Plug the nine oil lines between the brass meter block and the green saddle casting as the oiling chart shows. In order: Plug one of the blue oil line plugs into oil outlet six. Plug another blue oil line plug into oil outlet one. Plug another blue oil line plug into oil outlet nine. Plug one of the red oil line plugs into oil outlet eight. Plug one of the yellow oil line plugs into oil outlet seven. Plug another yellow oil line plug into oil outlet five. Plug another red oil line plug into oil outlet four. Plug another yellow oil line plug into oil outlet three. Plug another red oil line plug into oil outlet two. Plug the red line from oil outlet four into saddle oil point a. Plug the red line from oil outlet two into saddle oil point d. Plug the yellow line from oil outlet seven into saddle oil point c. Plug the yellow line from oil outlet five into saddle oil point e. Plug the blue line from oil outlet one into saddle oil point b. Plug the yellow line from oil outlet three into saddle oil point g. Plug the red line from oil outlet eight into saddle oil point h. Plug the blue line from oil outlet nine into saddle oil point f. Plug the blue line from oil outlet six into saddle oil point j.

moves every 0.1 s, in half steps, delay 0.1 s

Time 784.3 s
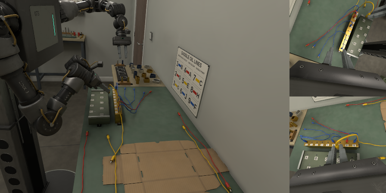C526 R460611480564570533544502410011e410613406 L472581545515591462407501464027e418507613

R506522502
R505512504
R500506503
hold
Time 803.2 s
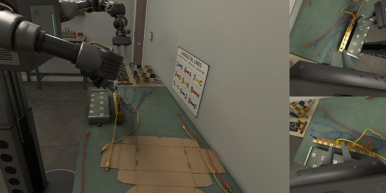C526 R463613494548574548557515420026e471550414 L472581545515591462407501464027e418507613

R476520423528556562500e502524397
R474522419526558564500e490534386
R475520422525558563500e478540382
R474518426520558562500e472536387
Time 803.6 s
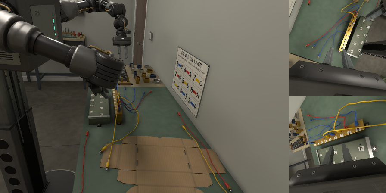C526 R458617478532582548506549413026e472552393 L473581545515591462407500464027e418507613

R472520425516560564500
R475520425512560563500
R475520425509560563500
R475518425506560563500
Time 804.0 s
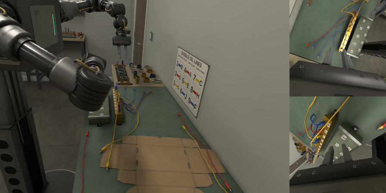C526 R453621461514586548446548431026e465558370 L472581545515591462407501464027e418507613

R475518425503560561500
R477520426500554556500
R476526427499546547500
R479530436497532533500
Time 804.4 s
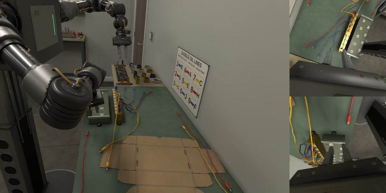C526 R447625445496587549407515466026e455559350 L472581545515591462407501464027e418507613

R485530450498514516500
R492524465
R496516482
R497508490
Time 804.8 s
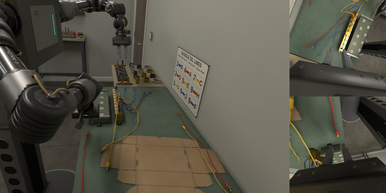C526 R444631433490587549402499480026e446560339 L472581545515591462407501464027e418507613

hold
R500500500
hold
hold
R499510502507500501500
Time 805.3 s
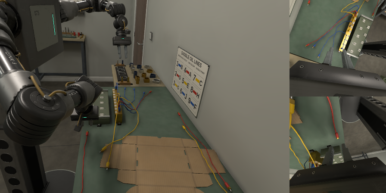C526 R444632432490587549402499480026e445561338 L472581545515591462407501464027e418507613

R496522505516498502500
R495530506522498504500
R495536506526500505500
R495544506526500505500e463528486
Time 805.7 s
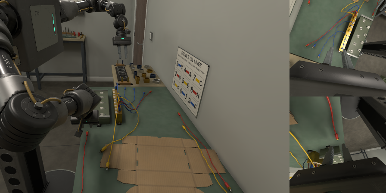C526 R443636433487581557402499479026e440564335 L472581545515591462407500464027e418507613

R496548505522500504500
R499538504513500503500
R499524502
R499514502
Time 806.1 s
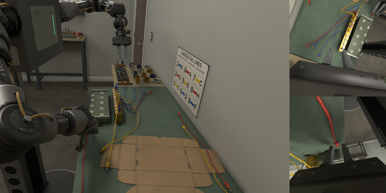C526 R442645434484571569402499479026e433570334 L472581545515591462407501464027e418507613

R500508500
hold
hold
R500502500500500500473
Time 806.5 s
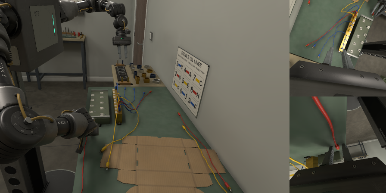C526 R442647435484571569402499479026e433571334 L472581545515591462407501464027e418507613

hold
hold
hold
hold
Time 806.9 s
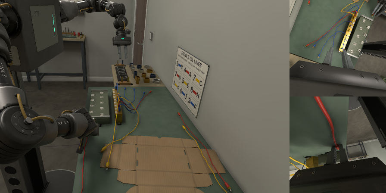C526 R443647435485571569402500479011e433571334 L472581545515591462407500464027e418507613

hold
hold
hold
hold
R497464500
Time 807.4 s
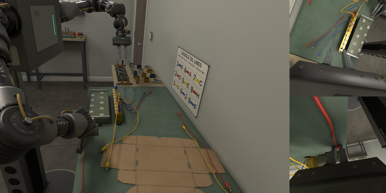C526 R443647435485571569402500479011e433571334 L472581545515591462407501464027e418507613

R499428504499496494500
R507414531498482470500
R512420560499468446500
R515440578497458432500
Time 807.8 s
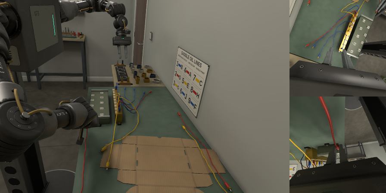C526 R443635437488573568404509473011e436567333 L472581544515591462407501464027e418507613

R516458584494454427500
R516464584490452426500e571506588
R516464581486450428500
R516464581483450428500
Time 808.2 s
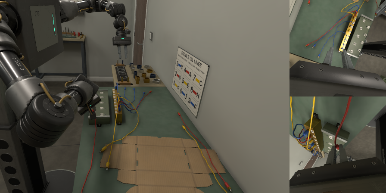C526 R446624454506577563436551443011e449568347 L472581545515591462407501464027e418507613

R516464584480450428500
R516464584476452430500
R516464581472452432500
R516464584468452434500e563386715
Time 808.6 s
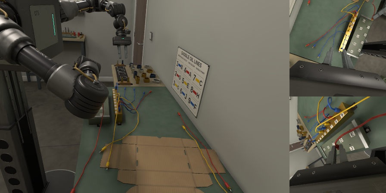C526 R450616472525578557494560421011e465563377 L472581545515591462407501464027e418507613

R516464584465454434500e536340739
R517464582462454435500e490314746
R520472579460456438500e453354709
R521504564467470454500e451448627
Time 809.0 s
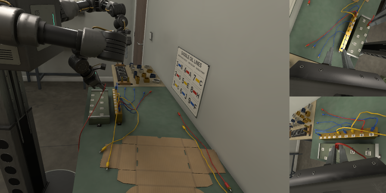C526 R453608491544574552549528418011e472532426 L473581545515591462407500464027e418507613

R520530549479482471500e475526551
R519536525490492487500
R513528505
R506518502e508528483
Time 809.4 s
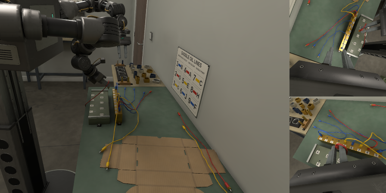C526 R457612503554570546566499425011e465530443 L472581545515591462407501464027e418507613

R500508503502500501500e506526479
R499502502
hold
hold
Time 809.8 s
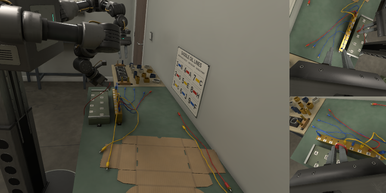C526 R458614503554570547566500425011e466534440 L472581545515591462407501464027e418507613

hold
hold
hold
hold
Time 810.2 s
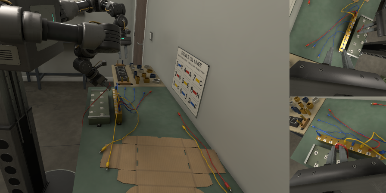C526 R458615503553570547566500425011e466534440 L472581545515591462407500464027e418507613

hold
hold
hold
R511502511e505518484
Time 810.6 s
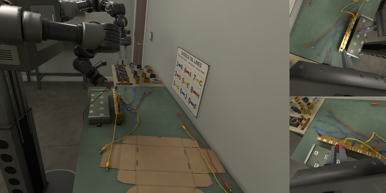C526 R458615503553570547566500425011e466534440 L472581545515591462407501464027e418507613

R526502525e512530469
R537504534e510540462
R541510535e508546461
R533528529e504550465
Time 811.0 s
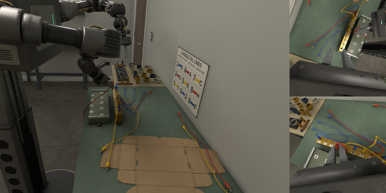C526 R463615508553571546566500425011e468540435 L472581545515591462407501464027e418507613

R521542519e498538480
R509544507e497534485
R502536501e496536482
R498526499e498524486
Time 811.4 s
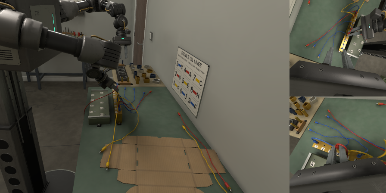C526 R468623512553571546566500425011e467549430 L472581545515591462407501464027e418507613

R498516499e498510496
R498512499
R498510499
R500508500
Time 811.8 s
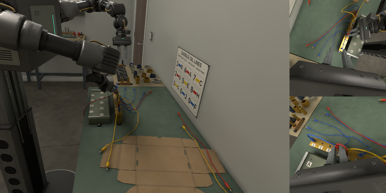C526 R468628512553570547566500425011e467553429 L472581545515591462407500464027e418507613

R500506500
hold
R500504500
hold
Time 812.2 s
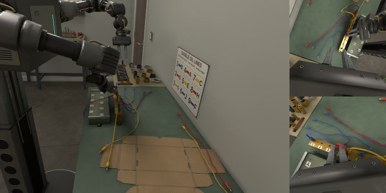C526 R468629512554570547566500425011e466553429 L472581545515591462407501464027e418507613

hold
hold
hold
R500508500
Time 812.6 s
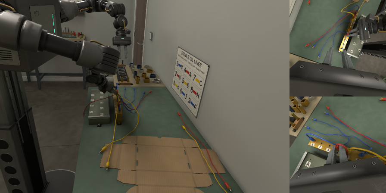C526 R468629512554570547566500425011e466553429 L472581545515591462407501464027e418507613

R500512500e496516492
R500514500e496520489
R500516500e496518492
R500518500e497514495
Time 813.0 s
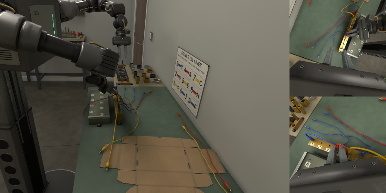C526 R468629512554569547566500425011e466555427 L472581545515591462407501464027e418507613

R500522500
R500520500
R500522500
R500526500
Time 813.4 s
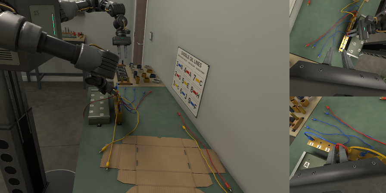C526 R468631512555569548566500424011e466556427 L472581545515591462407501464027e418507613

R500502500498500503500
R500500500
hold
hold
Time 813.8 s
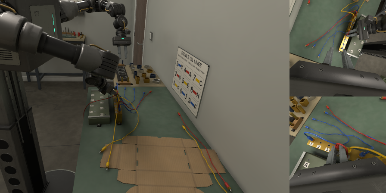C526 R468631512554570547565500424011e466557427 L473581545515591462407500464027e418507613

hold
hold
R498498499498498503500
hold
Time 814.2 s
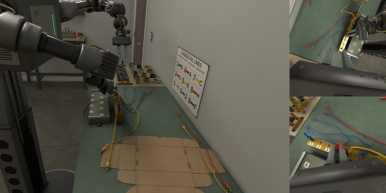C526 R468631512554570547565500424011e466557427 L472581545515591462407501464027e418507613

hold
hold
R498498499500500500510
R498498499498500499508
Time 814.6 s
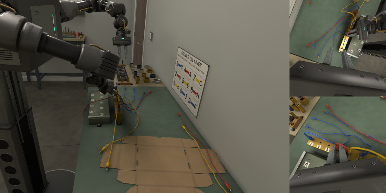C526 R468631512553571547566500425011e466557426 L472581545515591462407500464027e418507613

hold
hold
R492486491
R478460480
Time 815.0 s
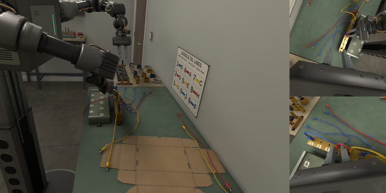C526 R468630512553571547566499425019e466557427 L472581545515591462407501464027e418507613

R474428477502500501506
R482400484e501478518
R491396488500502500508e512420553
R498414496498502499500e513392558
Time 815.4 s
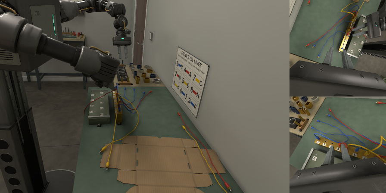C526 R463616508552571548567501425025e466556425 L473581545515591462407500464027e418507613

R500446500e508410542
R502476501e501454521
R501494498
hold
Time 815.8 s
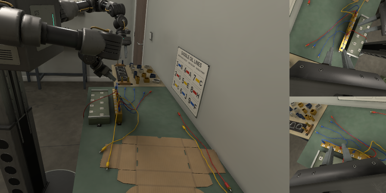C526 R463603508553571547566500425026e468539433 L472581545515591462407501464027e418507613

hold
hold
hold
R499500502
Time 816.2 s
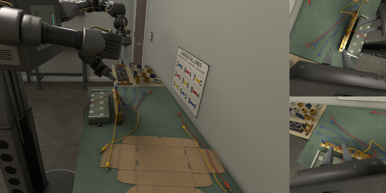C526 R463603507553571547566500425026e468539434 L472581545515591462407501464027e418507613

R499500502
hold
hold
hold
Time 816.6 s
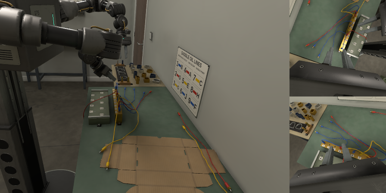C526 R463603508553571547566500425026e468539434 L472581545515591462407500464027e418507613

hold
B500500505
B500500514
B500500525
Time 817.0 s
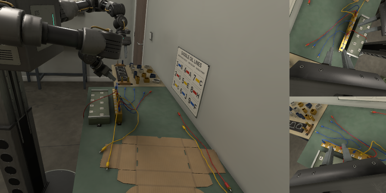C526 R462603509552571547567500426026e468539435 L472581546516591462407500463027e417507613

L498500503 B500500535
R498500503 B500500545
B500500553
L497500500 B500500560
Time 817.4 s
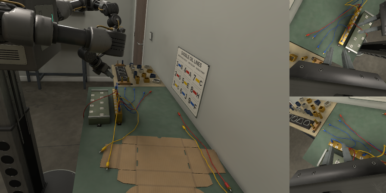C526 R456603520547571553575500434026e471539445 L461581558520591464412500452027e401507618

R497500500 B500500567
L497498500 B500500570
B500500575
B500500578
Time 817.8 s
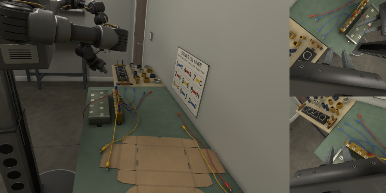C526 R442603538535571562587500451026e472539467 L439581576527591469424500435027e370507623

B500500578
B500500578
B500500577
B500500572
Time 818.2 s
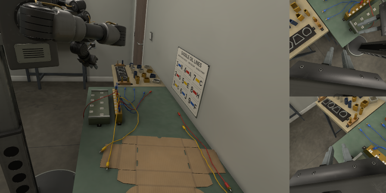C526 R422603555519571568596500473026e467539493 L409581591533591476441500419027e331507619

B500500567
B500500560
B500500552
B500500544
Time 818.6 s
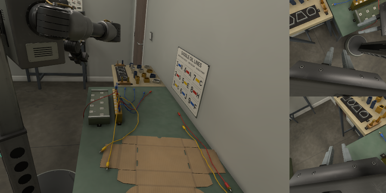C526 R402603565505571570600500493026e459539514 L383581598538591483459501409027e299507609

L504500498 B500500535
R504498498 B500500526
B500500514
R506500499 L506500499
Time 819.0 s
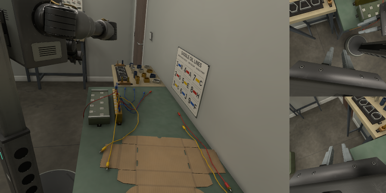C526 R392603568498571571600500502026e452539524 L370581599539591487468501405027e283507601

hold
hold
hold
hold
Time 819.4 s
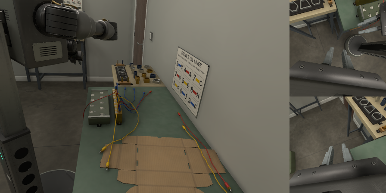C526 R392603568498571571600500503026e452539525 L370581599539591487468500405027e282507601

R530504478499514514500e521472496
R564510454495532529500e541446494
R592514438494544541500e558432484
R609518425493552548500e571432474
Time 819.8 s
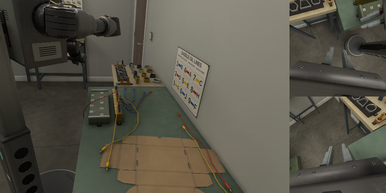C526 R401604562499572570598515487026e457534524 L370581599539591487468500405027e282507601

R616518420493556548500e589468461
R614516422493558548500e613506436
R613518421492560549500e636530404
R613520421493558548500e650546363
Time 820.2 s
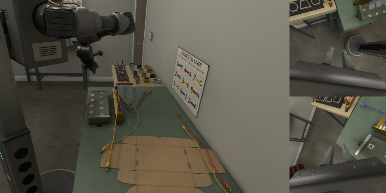C526 R426608545501575566572546448026e477527515 L370581599539591487468500405027e282507601

R612520422495556545500
R612518422495556545500
R609516423497556543500
R611516419497560543500
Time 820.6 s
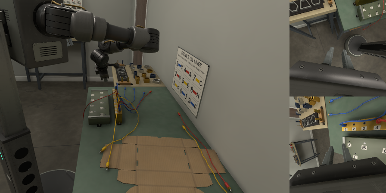C526 R450613528502578562525560424026e508539478 L370581599539591487468500405027e282507601

R609516423497560543500e535508286
R612516422497562543500e513486305
R612516425498562542500e497474332
R612518422498560542500
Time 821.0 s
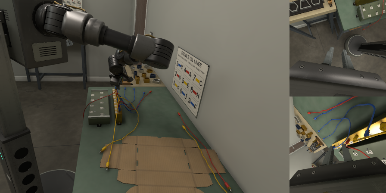C526 R474616511505581559469557424026e517543431 L370581599539591487468501405027e282507601

R613520421498562542500
R613518421499564540503
R610516424498562539500
R612516422498562539500
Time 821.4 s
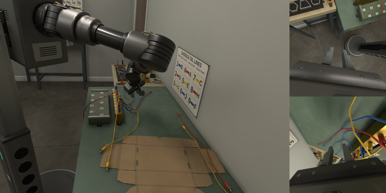C526 R499620494506583555422539450029e513536403 L370581599539591487468501405027e282507601

R610518424499564537500
R610518424500564536500
R613520424500560533500
R615520428499552527500
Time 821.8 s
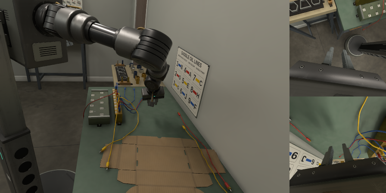C526 R524624477507585552401512494029e508531390 L370581599539591487468501405027e282507601

R618522437499536517500
R620524447500520510500
R609522458e518512535
R596518466e519512540
